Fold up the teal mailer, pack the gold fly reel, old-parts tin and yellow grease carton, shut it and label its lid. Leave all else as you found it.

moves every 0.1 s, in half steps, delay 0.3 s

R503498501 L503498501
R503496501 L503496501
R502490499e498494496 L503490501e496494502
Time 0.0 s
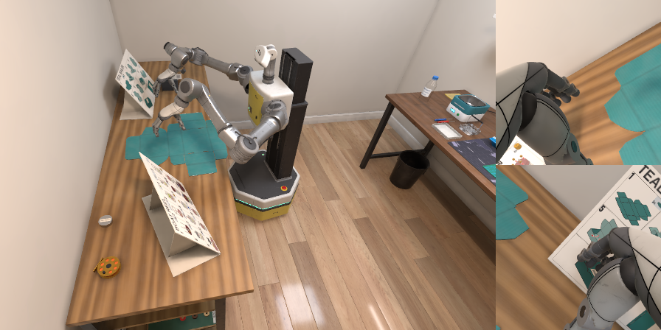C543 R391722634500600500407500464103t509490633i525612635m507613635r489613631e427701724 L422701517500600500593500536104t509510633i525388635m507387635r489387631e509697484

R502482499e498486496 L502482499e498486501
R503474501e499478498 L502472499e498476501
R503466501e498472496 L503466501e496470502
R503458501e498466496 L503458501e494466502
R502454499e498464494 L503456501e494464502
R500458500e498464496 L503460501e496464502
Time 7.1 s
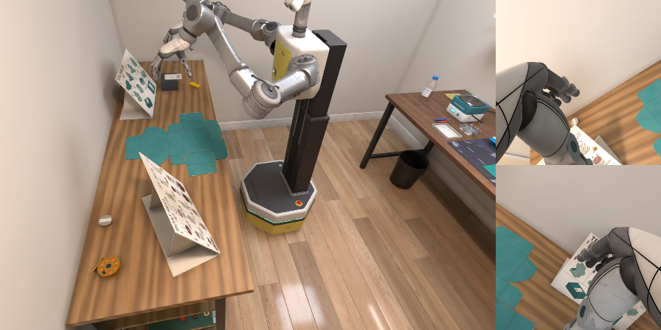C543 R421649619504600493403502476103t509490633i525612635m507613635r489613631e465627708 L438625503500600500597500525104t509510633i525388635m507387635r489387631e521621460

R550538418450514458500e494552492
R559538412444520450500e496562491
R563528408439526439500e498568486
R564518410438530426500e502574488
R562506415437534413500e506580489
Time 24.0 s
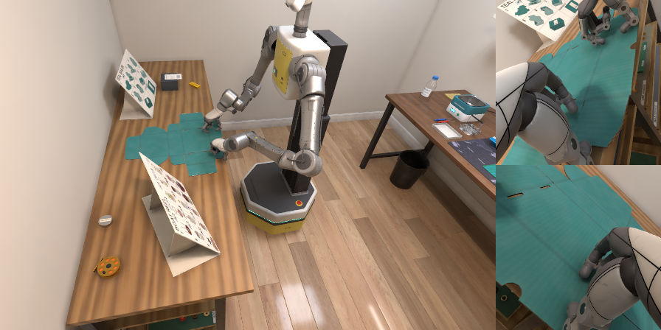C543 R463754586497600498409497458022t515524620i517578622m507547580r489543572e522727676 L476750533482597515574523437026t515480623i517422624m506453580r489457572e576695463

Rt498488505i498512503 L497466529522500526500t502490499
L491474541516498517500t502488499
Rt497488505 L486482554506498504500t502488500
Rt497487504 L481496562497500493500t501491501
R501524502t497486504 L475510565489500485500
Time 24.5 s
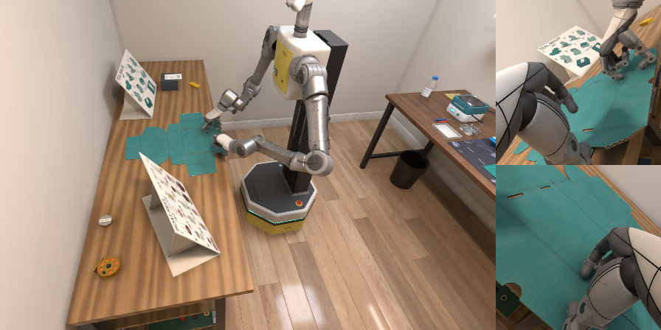C543 R463753586497600498409497458024t515524621i517580623m507547580r489543572e521727676 L476739536460585533564552444028t514482621i517422624m506453580r489457572e586694463

Rt497485504 L474518563485498480500t499505504
Rt497485504 L479512563483498481500t499504503
Rt497485504 L482520560483500481500t499505502
L485534556483500481500t499505501
Rt497484503 L485544547483500481500t499504500
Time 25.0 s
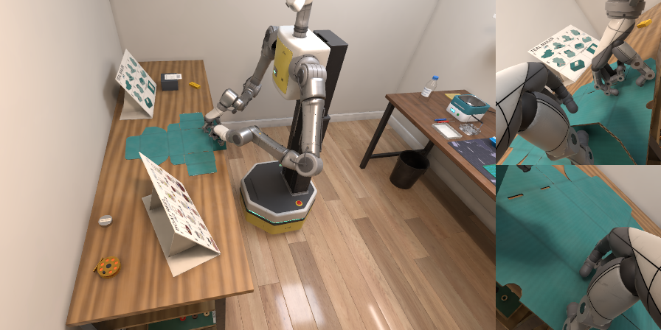C543 R463753586498600498409497458024t515523621i517580624m507547580r489543572e521727675 L472738551466590529568544442015t517469621i517422624m506453580r489457572e578707474

L489552535483500481500t500503500
Rt497483503 L495526513487500486500t500502500
L505472485496500495500
L510434463
Rt497483503i498513502 L511422450496500495500
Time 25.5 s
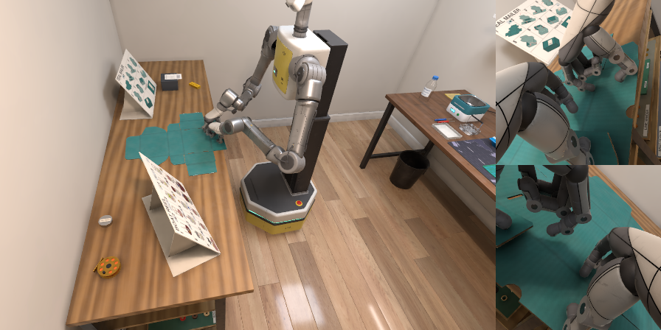C543 R463753586498600498409497458024t515523621i517580623m507547580r489543572e521727675 L468749563484598514574522437022t515476623i517422624m506453580r489457572e563715486

L509438433492496492500t500500499
L504466416495490493500t500499499
Rt497483503 L501486404498488496500
L499496400499486498500
Rt497482503 L497500401499486498500
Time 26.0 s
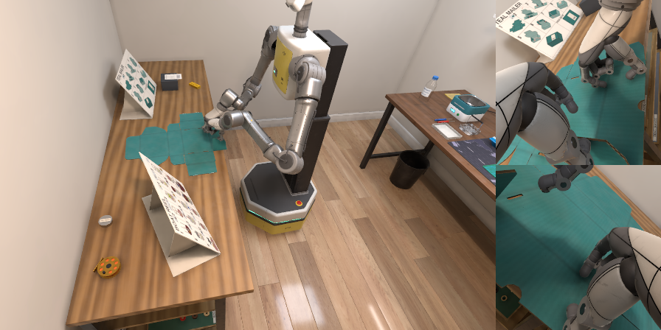C543 R463753586498600498409497458025t515522621i517580623m507547580r489543572e521727675 L471735552488599509576515437023t515477623i517422624m506453580r489457572e560706476

L497506401499486498500
Ri498513502 L499514405497486499500
Ri498510502 L501528409497486499500
Rt499498502i500499501 L500546418497488499500
Rt500505500i501492499m500500498r500500498 L500564428497490499500
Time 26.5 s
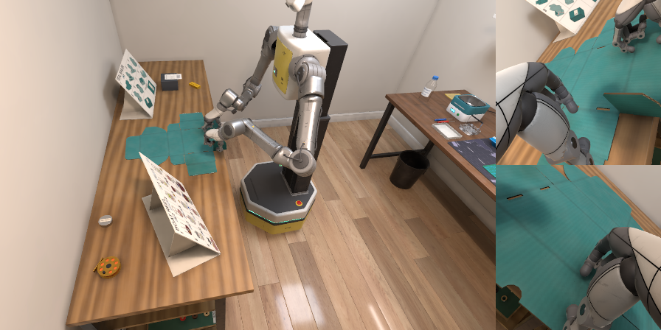C543 R463753586498600498409497458028t515520621i516584623m507547580r489543572e521727675 L470734525490599507584513447022t515476622i517422624m506453580r489457572e571694463

Rt501509500i502487498m500500496r500500497 L499566446497492499500
Rt501511499i502485497r500500497 L498560470497494499500
Rt500511500m500500497r500500497 L496542495
Rt500506501i501493499m500500497r500500497 L494520516500498500500
Rt499500502i500496501m500500497r500500497 L496496521503498507500
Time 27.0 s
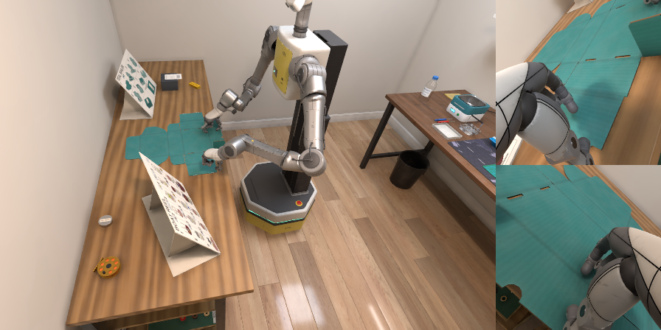C543 R463754586497600498409497458027t515521620i517581622m507547578r489543570e522727675 L470748504490599505589511456022t515476622i517422624m506453580r489457572e579691460

Rt499497502i500499501m500500497r500500497 L502482514508500518500
Rt499496503i500500502m500500497r500501497 L504470509512500528500
Rt499495503i500501502m500501498 L504460509514500529500
Ri500502502m500501500r500501500 L502456514513500525500t501497500
Rt498494503m500500502r500500502 L498458520508500518500
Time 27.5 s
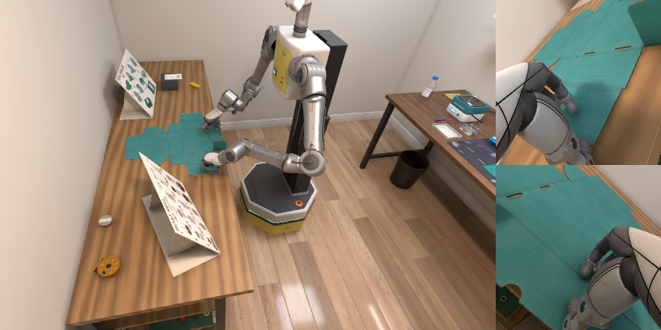C543 R463754586497600498409497458018t516528619i517578621m507547573r489544565e522727676 L469752505484599507589517458024t515478622i517422624m506453580r489457572e581695463

Ri499503502m500499504r500500503 L495462530t501494500
Rr500500503 L491466541501498497500t501493499
Rt498493503m500500503r500500503 L489466546500498494500t501492499
Rm500500502 L490470548500500494500
Rm500500502r500499502 L487472547498500496500t501492500
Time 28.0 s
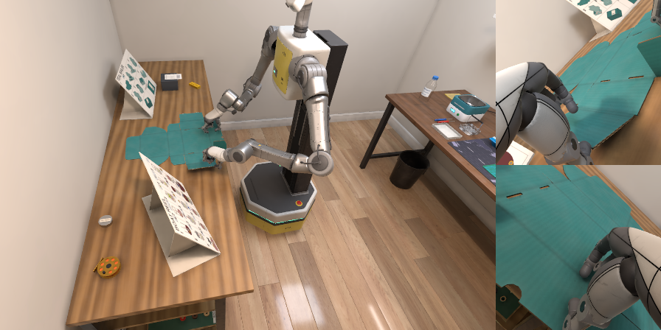C543 R463754586497600498409496458018t516528619i517578621m507547573r489544565e522727676 L469741508467593515584536459026t515480623i517422624m506453580r489457572e589696465

Rm500500502 L488470544498500496500t501493500
L495466513497500493500t501495500
Rr500500501 L509468459495500487500e490450461
L513474443495500487500t500499500
Ri499504502 L508486468497500493500t500502500
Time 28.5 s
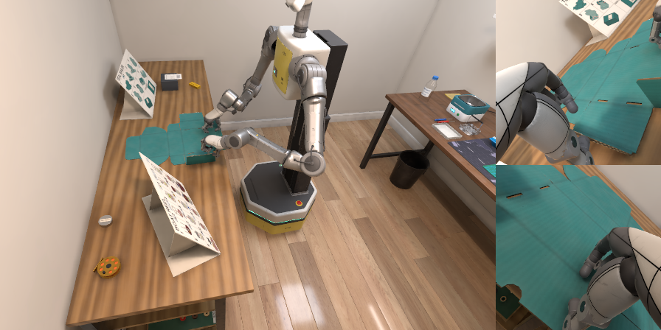C543 R463754586497600498409496458018t516528619i517578622m507547577r489544569e522727676 L466733519472595513586531459020t516474622i517422624m506453580r489457572e581700467

Rm500500501 Lt499504500
Lt499504500
hold
L501498502t500502500
L496498502
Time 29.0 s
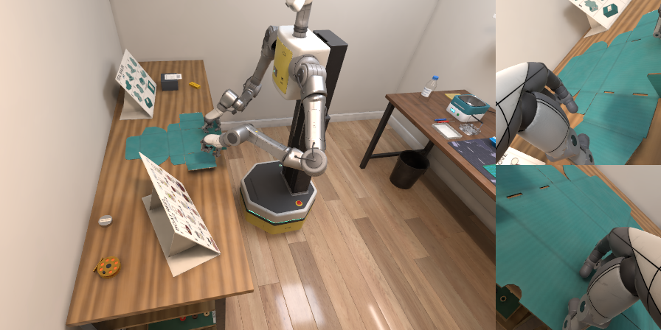C543 R463754586497600498409496458018t516528619i517578622m507547578r489544570e522727676 L468728510479597510588523458019t516473622i517422624m506453580r489457572e580691460

R504508505 L476498504499504498500
R504498505 L451500508498510496500
R502486504 L440498508496512495500
R496478502500498500500i500500501e481494497 L441496510496512495500
R464476491500492500500i500499500m500500501r500500502e454486493 L443494509497512497500
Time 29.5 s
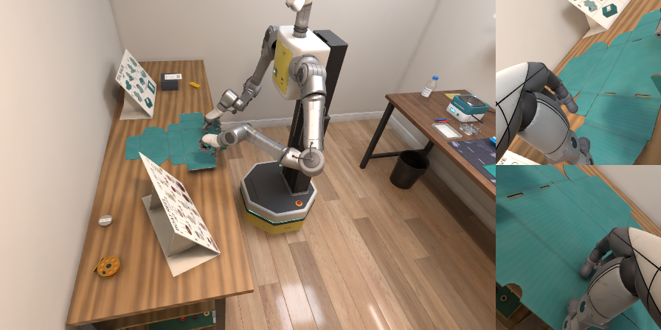C543 R463754586497600498409497458020t516526620i517580623m507547579r489544570e522727676 L464728511480598510587522456022t515476622i517422624m506453580r489457572e577690460

R429484482500486500500t500499500e430476488 L445496508497512497500
R411492479500484500500m500500501e421470488 L442498507498510496500
R406498479500484500500e423468487 L440498508498510496500
R408498478498482501500e427466485 L441496510497512497500
R408496478498482501500e430464484 L445500508497512497500
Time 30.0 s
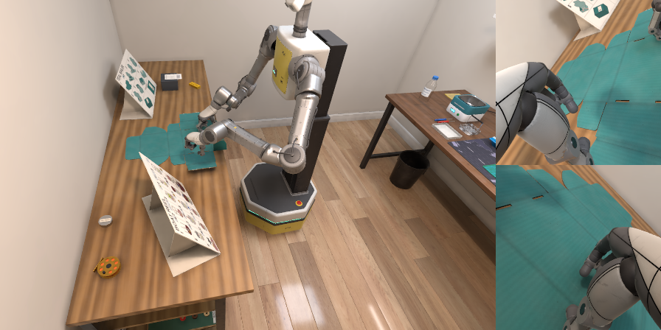C543 R453750583498600499412498452026t515521622i517581623m507547580r489544571e513724674 L448728512486599509582517445022t515476622i517422624m506453580r489457572e558686459

R409498480498482501500e433460480 L447508509497512497500
R411500479499484503500e436460477 L449518508497510499500
R413504480499484503500 L457530507497508499500
R423510482498486501500 L467542505497506499500
R454516489498492501500 L479550502
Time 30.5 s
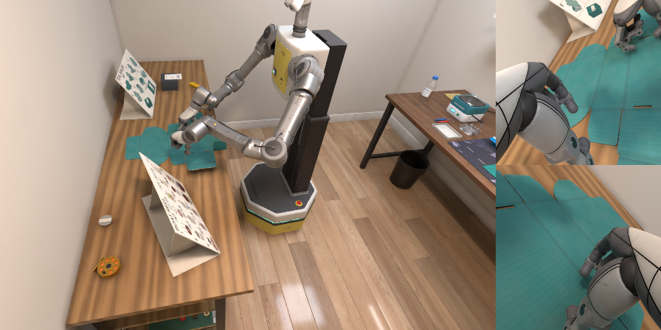C543 R427750577499600499421498438027t515521622i517581623m507547580r489544572e493715669 L432729514490599508576512436022t515476622i517422624m506453580r489457572e539682464

R486522497 L489554505500502500500
R501524502 L494554502500502500500
R504524505 L494554502498502501500
R503524503 L494554507
R503524503 L491546510
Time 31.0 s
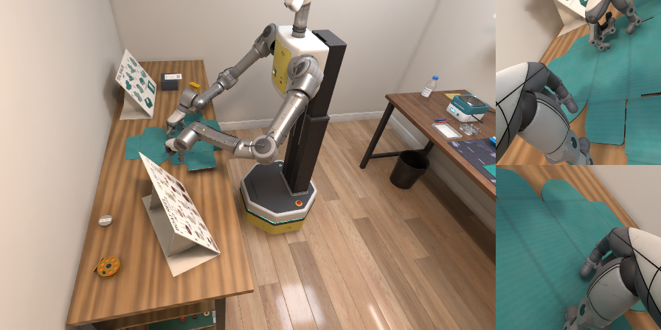C543 R414753573498600498427498432027t515520622i517581623m507547580r489544572e483708664 L425742515492599508573511433022t515476622i517422624m506453580r489457572e530685471

L492528516
Rt500501503i500500502 L493506520501500502500
L498486516508500510500
L501476508519500518500
Rt500502503 L502468504523500525500t501496500
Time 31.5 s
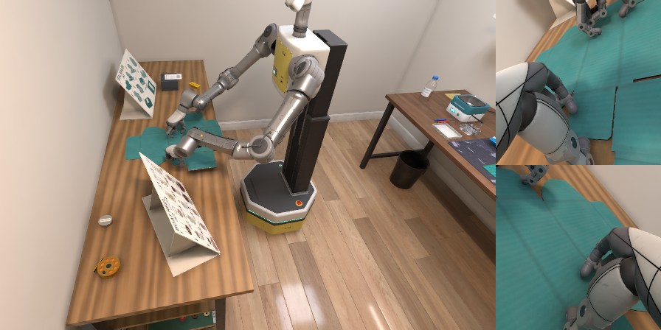C543 R414754573498600498427497432028t515520620i517581622m507547580r489544572e483708664 L423753518492599507573511432022t515476622i517422624m506453580r489457572e528690476

Rt500502503i500501502 L502464506524500527500t501494500
L500462511527500528500t501493499
Rt500502504 L499462518527500528500t502491499
L496464526523500525500t502489498
L493470535521500519500t502487499
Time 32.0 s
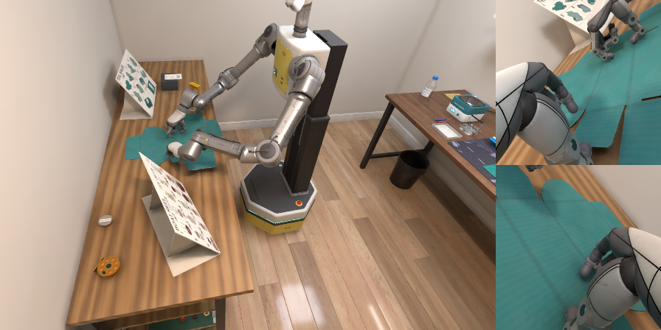C543 R414753573498600498427497432027t515520621i517580623m507547580r489544572e483708664 L423746519473593524568536436028t514482623i517422624m506453580r489457572e535693474

Rt500502503 L488478549t502486499
Ri500501501 L482488560502500499500t502488500
L479502568491500489500t501495502
L479514568484500483500t499502503
L478514566482498484500t499505503
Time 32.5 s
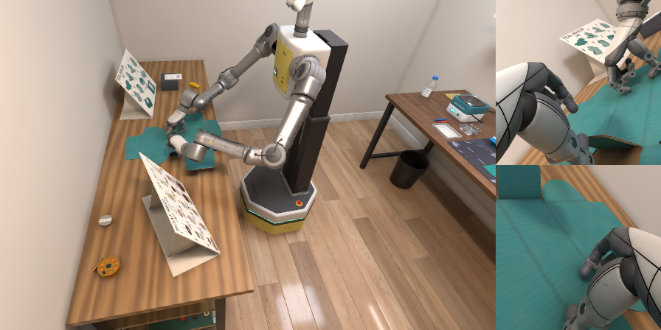C543 R414753573498600499427498432026t515521622i516581624m507547580r489544572e483708663 L421736526460583537561555443015t517469619i517422624m506453580r489457572e540698475

L481516562482498484500t499506502
L483528557483500481500t499506502
R503526503 L484540550481500482500t499505501
R503516503 L487550540481500482500t499504500
R503506503i500501500 L492546527484500483500
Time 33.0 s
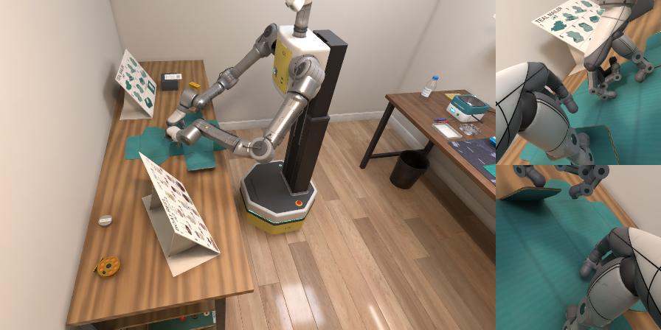C543 R414753573498600499427498432027t515521622i517581624m507547580r489544572e483708663 L416740543474593524568536436018t516472623i517422624m506453580r489457572e528697483

R503494503t500501502 L500500500
R507480506t500500501 L508446473
R528456514 L514420457497500499500
R553440528497500503500t500499498i500499499 L519418457493498494500
R565456551495492504500 L526448480494486492500t500499499
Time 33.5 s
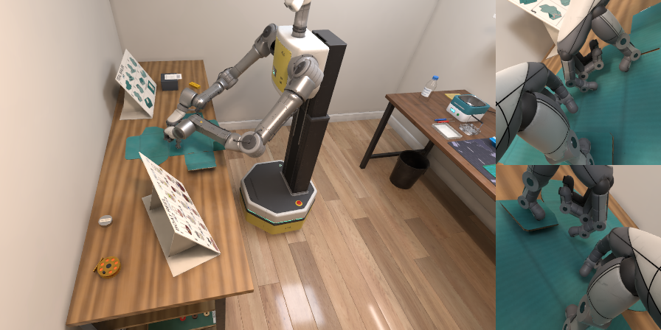C543 R414752574499600499427498432026t515522625i517581624m507547580r489544572e483708664 L414747548487598513572518433023t515477623i517422624m506453580r489457572e519697492

R568480569496480502500t500499498 L530480505497472493500
R569492575496474502500 L533496516497466493500
R568492573494472502500 L535498516498466494500
R568492573494472502500 L536498513498466494500
R570492573496472502500 L534498514498466494500
